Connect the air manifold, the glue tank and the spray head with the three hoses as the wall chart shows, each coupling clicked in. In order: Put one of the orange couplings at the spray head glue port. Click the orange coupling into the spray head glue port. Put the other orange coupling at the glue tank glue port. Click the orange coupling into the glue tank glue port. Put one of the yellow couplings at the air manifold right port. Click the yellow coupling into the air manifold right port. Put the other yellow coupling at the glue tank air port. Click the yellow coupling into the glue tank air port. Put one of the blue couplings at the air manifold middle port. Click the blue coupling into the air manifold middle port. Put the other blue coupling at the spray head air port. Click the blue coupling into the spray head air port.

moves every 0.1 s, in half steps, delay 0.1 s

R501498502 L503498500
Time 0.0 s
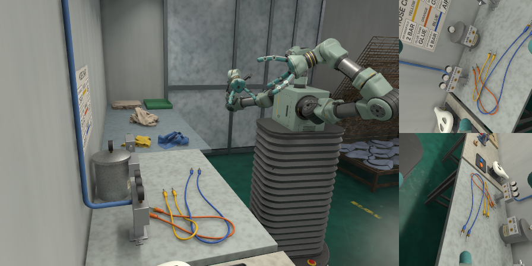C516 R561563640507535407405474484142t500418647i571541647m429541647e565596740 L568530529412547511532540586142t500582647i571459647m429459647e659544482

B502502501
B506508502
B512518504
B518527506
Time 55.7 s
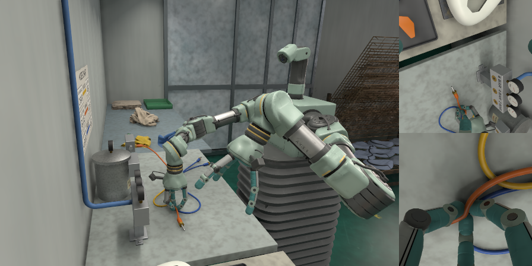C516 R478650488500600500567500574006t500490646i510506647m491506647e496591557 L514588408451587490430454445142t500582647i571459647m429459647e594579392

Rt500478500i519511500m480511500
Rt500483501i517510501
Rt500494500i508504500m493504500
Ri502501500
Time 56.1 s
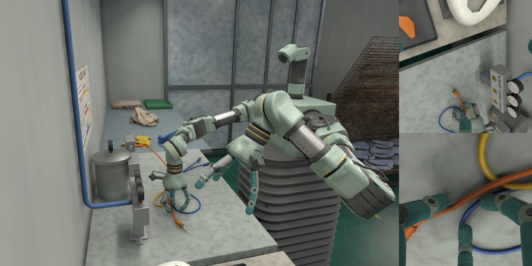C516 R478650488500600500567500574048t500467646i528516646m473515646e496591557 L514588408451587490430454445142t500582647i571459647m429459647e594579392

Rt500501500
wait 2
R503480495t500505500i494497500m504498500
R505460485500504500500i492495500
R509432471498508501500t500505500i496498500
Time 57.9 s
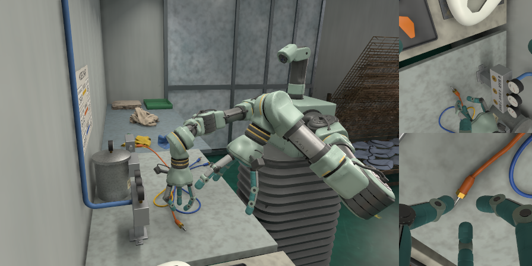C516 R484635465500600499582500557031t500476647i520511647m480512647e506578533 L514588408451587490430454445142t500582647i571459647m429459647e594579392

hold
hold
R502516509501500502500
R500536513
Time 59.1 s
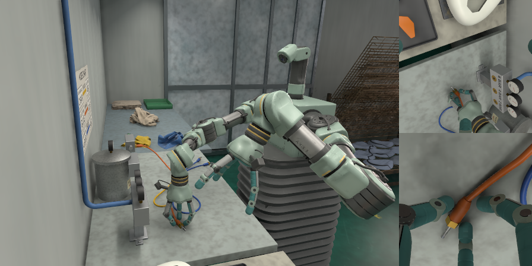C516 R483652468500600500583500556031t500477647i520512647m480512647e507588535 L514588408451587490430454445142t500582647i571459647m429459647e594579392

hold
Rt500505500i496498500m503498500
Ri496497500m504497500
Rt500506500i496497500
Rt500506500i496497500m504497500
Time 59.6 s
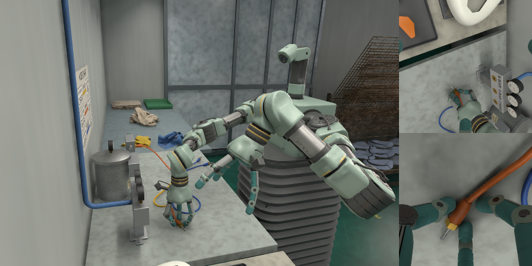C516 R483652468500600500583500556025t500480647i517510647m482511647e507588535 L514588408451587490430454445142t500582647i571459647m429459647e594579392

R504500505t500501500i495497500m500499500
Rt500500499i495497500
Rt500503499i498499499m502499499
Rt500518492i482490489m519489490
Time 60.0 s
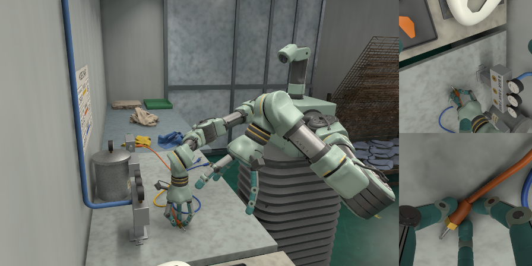C516 R483652468499600500583501556022t500480648i514508647m482510647e507588535 L514588408451587490430454445142t500582647i571459647m429459647e594579392

Rt500531483i468482474m534481475
Rt500537473i461476459m539477462
Rt500536474i467476464m530479468
Ri468477466m529479470
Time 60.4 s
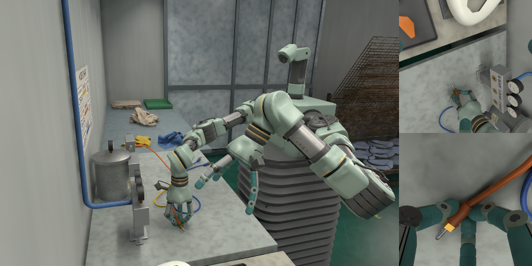C516 R483652468499600500583501556008t500484646i506508643m495508642e507588535 L514588408451587490430454445142t500582647i571459647m429459647e594579392

Ri469477466
hold
hold
R501476504500504500500
R501450507500512500500e492466499
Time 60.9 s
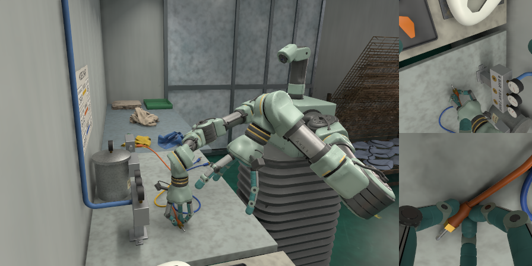C516 R484652468500600500583500555008t500484646i506509643m495508642e507588535 L514588408451587490430454445142t500582647i571459647m429459647e594579392

R496418520500524500500e477444517
R491404539500538500500
R484398561500550500500
R477402578500560500500
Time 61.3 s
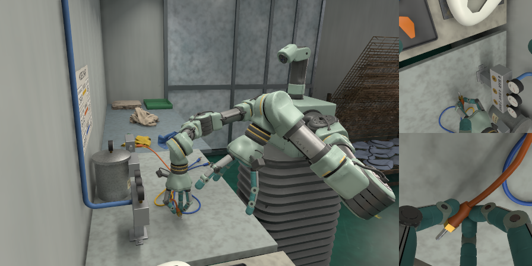C516 R482640471499600500591501542008t500484646i506509643m495508642e503581538 L514588408451587490430454445142t500582647i571459647m429459647e594579392

R473412589500566500500
R470422594500568497500
R471438598500568497500
R468450604500568497500
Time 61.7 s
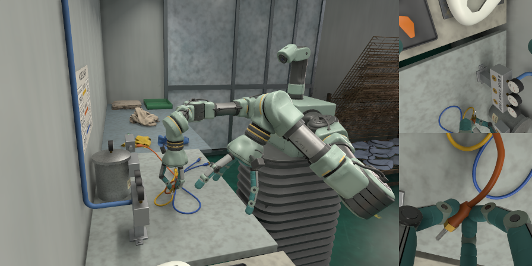C516 R477623488500600500600500499008t500484646i506509643m495508642e493566557 L514588408451587490430454445142t500582647i571459647m429459647e594579392

R467470609500568500500
R464482615500568500500
R463496621500568500500
R462500622500568500500
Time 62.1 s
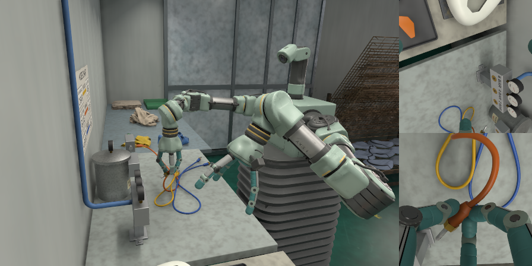C516 R470620508499600500591500458008t500484646i506509643m495508642e490560576 L514588408451587490430454445142t500582647i571459647m429459647e594579392

R460504623500568500500
R461504620500566500500
R461504617500566500500
R459508609502562499500
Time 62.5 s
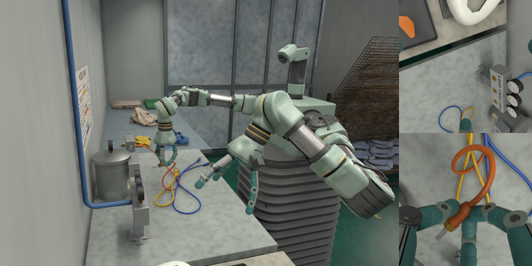C516 R463621529499600500567500425008t500484646i506509643m495508642e490558595 L514588408451587490430454445142t500582647i571459647m429459647e594579392

R449510583500554500500
R442514552500542500500
R444514521500528500500
R454514502500518500500
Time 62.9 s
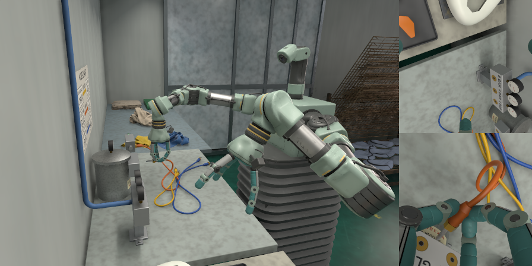C516 R454623540500600500543500410008t500484646i506509643m495508642e491560601 L514588408451587490430454445142t500582647i571459647m429459647e594579392

R473508496
hold
hold
hold
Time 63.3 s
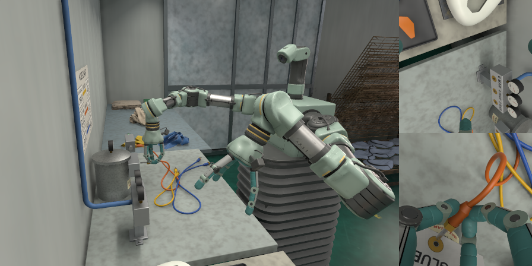C516 R450625540500600500540500408008t500484646i506509643m495508642e490561598 L514588408451587490430454445142t500582647i571459647m429459647e594579392

hold
R497498497
R492498491
R489498491498500501500
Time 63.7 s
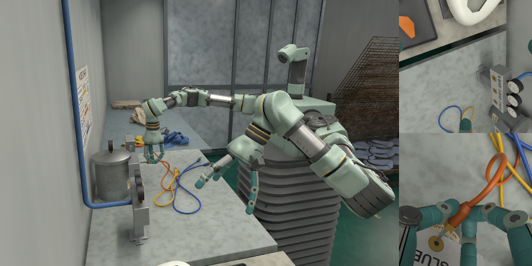C516 R450625539500600500540500408008t500484646i506509643m495508642e490561598 L514588408451587490430454445142t500582647i571459647m429459647e594579392

R489498493
R490498498
R490498501
R493496501
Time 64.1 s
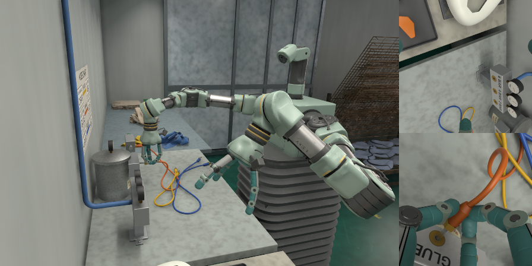C516 R447625538499600499540500408008t500484646i506509643m495508642e490561595 L514588408451587490430454445142t500582647i571459647m429459647e594579392

hold
R501498502
hold
hold
hold
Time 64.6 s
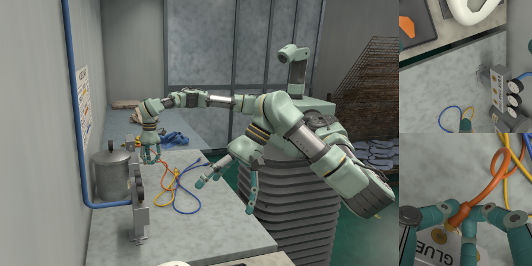C516 R447625538499600499540500408008t500484646i506509643m495508642e490562595 L514588408451587490430454445142t500582647i571459647m429459647e594579392

R503496503496500514500
R503496503492500528500
R503494503490500540500
R503494503488500539500
R498494501491500526500
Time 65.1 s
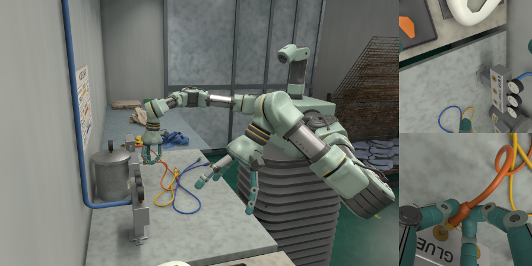C516 R446625538483598496539503408008t500484646i506509643m496508642e491562603 L514588408451587490430454445142t500582647i571459647m429459647e594579392

R494494500
R490494498
R487494498500500500500
R486494496
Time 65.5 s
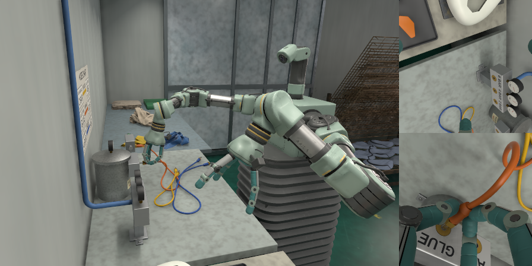C516 R446625537476597493539503408008t500484646i506509643m496508642e491563605 L514588408451587490430454445142t500582647i571459647m429459647e594579392

R485494497
hold
hold
R496492501
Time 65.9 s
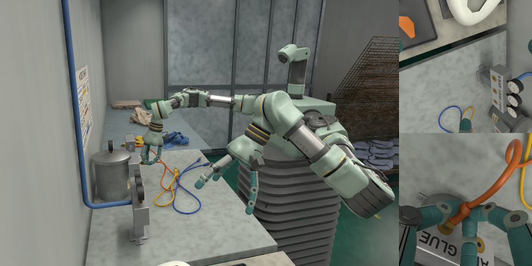C516 R444625537477597493539503408008t500484646i506509643m496508642e491563603 L514588408451587490430454445142t500582647i571459647m429459647e594579392

hold
hold
R503494503493504516500t500520490i481486486m516487487
R514496507488508532500t500501500i499500500m501500500e508500540
R525498510483512541500t500499500i501500500m499501500
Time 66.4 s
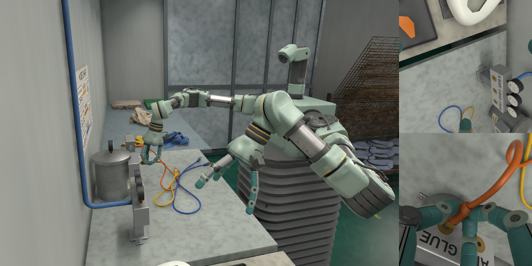C516 R444625537472596492538503408009t500483646i506509644m496508642e491563607 L514588408451587490430454445142t500582647i571459647m429459647e594579392

R536502514481514542500t500498500i502501500m498501500
R546506516481514540500t500497499i502501499m498502499
R547506515483512538500t500495499i506502500m494502501
R533500511486508527500t500497500i508502502m491502503
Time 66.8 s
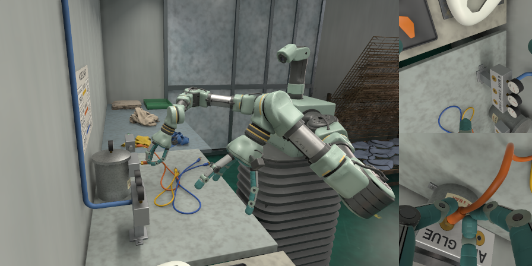C516 R449625539448584486530502405014t500480646i509510644m493510642e494565617 L514588408451587490430454445142t500582647i571459647m429459647e594579392

Ri508501502m490501503
R503498503i506500502m492501502
Ri504500501m495501502
Ri503500501
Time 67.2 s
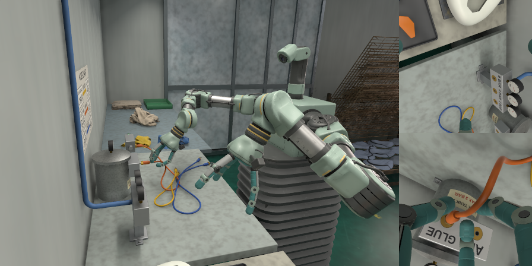C516 R452625539441579483527500404026t500478647i517511646m484511645e495567618 L514588408451587490430454445142t500582647i571459647m429459647e594579392

Rm498500501
hold
Rt500505500i496498500m504497500
hold
R498498501t500505500i496497500
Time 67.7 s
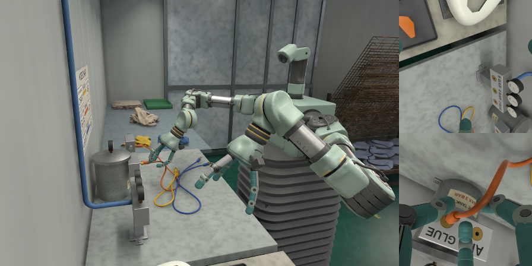C516 R452625539441579483527500404027t500479647i519511646m481511647e495567618 L514588408451587490430454445142t500582647i571459647m429459647e594579392

Rt500505500i496497500m504497500
R498498501t500505500i496497500m504497500
R498498501t500505500i496497500m504497500
Rt500505500i496497500m505497500
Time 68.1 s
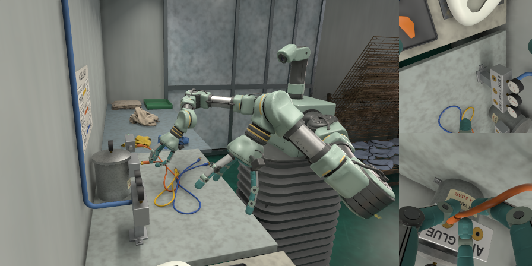C516 R451625539441579483527500404013t500486647i513508647m487507647e495567618 L514588408451587490430454445142t500582647i571459647m429459647e594579392

R498498501t500505500i496497500m505498500
R498498501t500505500i495497500m505497500
R496498501t500506499i495497499m506496499
R496498501t500503499i494496499m505497499
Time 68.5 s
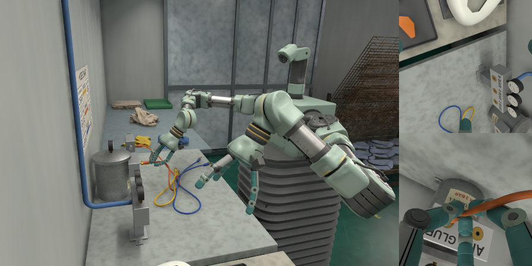C516 R451625539441579483527500404008t500490648i511506648m489506648e495567618 L514588408451587490430454445142t500582647i571459647m429459647e594579392

Rt500510495i489493494m512493493
R492500499t500524486i473484479m529483478
R486500499t500535474i462478461m541476459
R480498498t500537470i460476455m543475452
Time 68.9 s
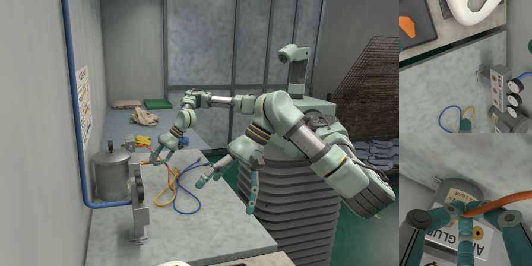C516 R451625539441579483527500404004t500491648i508505647m490506648e495567618 L514588408451587490430454445142t500582647i571459647m429459647e594579392

R474496501i461476456
R467496499m543474453
R462496498
R459496498
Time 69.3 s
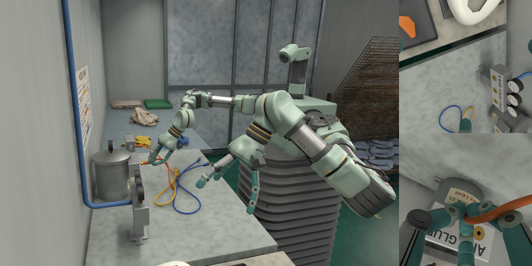C516 R449625538442580483528500404003t500492647i506506646m490507648e494567617 L514588408451586490430454445142t500582647i571459647m429459647e594579392

R457496499i462476457
R457498499
R469500503
R469498503
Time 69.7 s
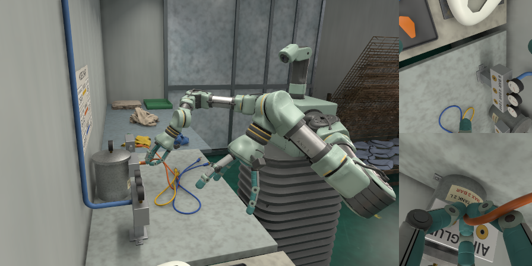C516 R447625538442580483528500404003t500492646i506506646m490507647e494567616 L514588408451586490430454445142t500582647i571459647m429459647e594579392

hold
R471498503
R478500505
R482500507
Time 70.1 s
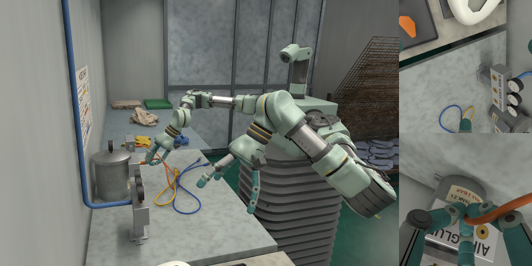C516 R447624538443580483528499404003t500492646i506506646m490507647e494567616 L515588408451586490430454445142t500582647i571459647m429459647e594579392

R484500506
hold
hold
hold
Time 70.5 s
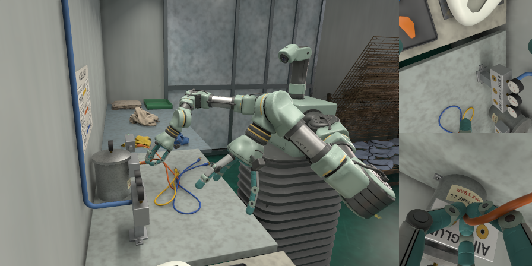C516 R447624538442580483528499404003t500492646i506506646m490507648e494567616 L514588408451587490430454445142t500582647i571459647m429459647e594579392

R491498505
R501498504
R507498505
R511498504
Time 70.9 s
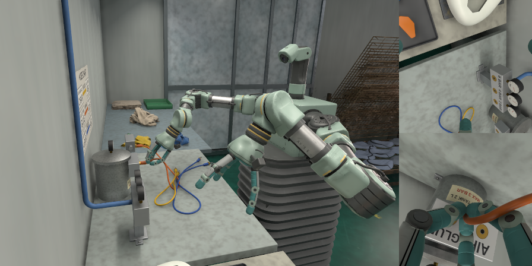C516 R448624538441579483527500404003t500492647i507506646m490507648e494567617 L514588408451587490430454445142t500582647i571459647m429459647e594579392

hold
hold
Rt500534473i463477461m541475457
Rt500530480i468480470m537478467
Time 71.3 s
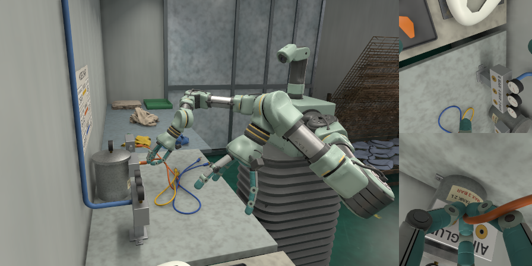C516 R448624538441579483527500404003t500492647i507505646m490507648e494567617 L513588408451587490430454445142t500582647i571459647m429459647e594579392

Rt500524485i473483478m531481475
Rt500522486i475484481m529483478 Lt500496500i496502500m504502500
Rt500514491i483489487m521488485 Lt500488500i489506500m511506500
R501496502t500498496i500499496m504497494 L501498502t500488500i490506500m510506500
Rt500487499i512506500m491505498 Lt500490500i491506500m509506500
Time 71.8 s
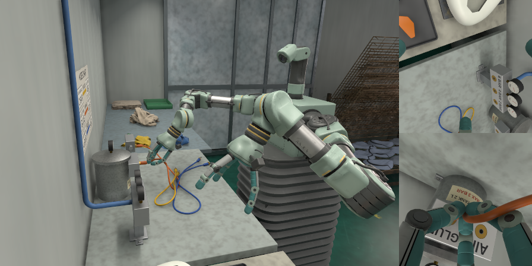C516 R448624538441579483527500404004t500490647i507505646m490506648e494567617 L514588408451587490430454445131t500574647i564463647m436463647e594579392

R504492502t500486500i514508501m489507499 Lt500494500i491506500m509506500
R516476507t500488501i515508502m488507500 Lt500495500i490505500m510505500
R533458508t500495501i511506501m494503501 Lt500495500i490505500m510505500
R556444494498498494500m499501501 Lt500494500i490505500m510505500
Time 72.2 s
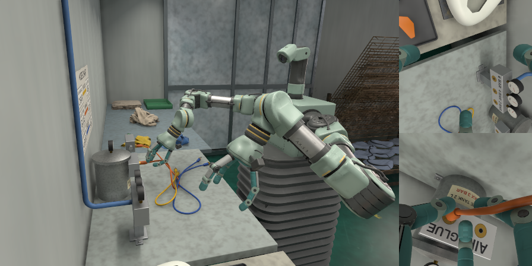C516 R450623538441579483527500404032t500476646i521512646m479512646e495565618 L514588408451587490430454445108t500565647i552470647m448470647e594579392

R576442475495498488500t500501500 Lt500493500i490506500m510506500
R583458443492496478500t500501500 Lt500492500i490506500m510506500
R583480416492494470500i497498500 L501498502t500491500i490506500m510506500
R580498400497494463500i495497500 Lt500491500i490506500m510506500
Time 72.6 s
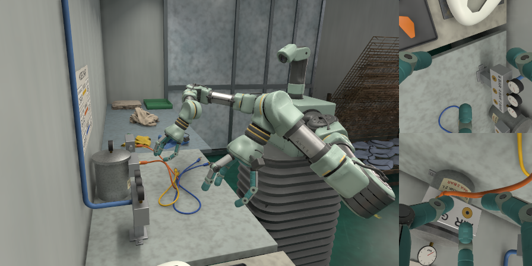C516 R462614532448583480528495404035t500476647i525515647m479512647e494557613 L514588408451587490430454445084t500556647i541476647m459476647e594579392

R576504395505496459500 Lt500491500i489506500m511506500
R573510401511498457500 Lt500490500i489506500m511506500
R568522408516498457500 Lt500488500i489507500m511507500
R562548418520498459500 Lt500488500i489507500m511507500
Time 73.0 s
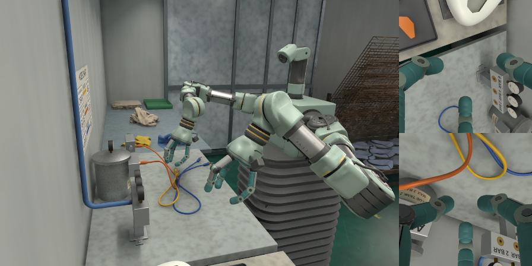C516 R474615516467592480529490405032t500477647i521512647m480512647e491553598 L513588408451587490430454445061t500546647i530482647m470482647e594579392

R552574429521498463500 Lt500487500i495503500m505503500
R543594442520500468500 Lt500487499i494503499m506503499
R533598456519500473500 Lt500487499
R525582468514500480500 Lt500496498i492505497m508505497
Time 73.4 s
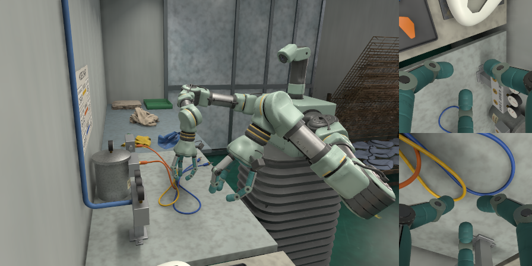C516 R485629502492599494528496404031t500477647i520512647m480512647e490560573 L514588408451587490430454445034t500528647i520488647m480488647e594579392

R519560479510500487500 Lt500487494i479512489m521512489
R512530490505500493500 Lt500499500i498501500m502501500
Lt500489496i490506494m510506494
R501500502 Lt500505503i511494505m489494505
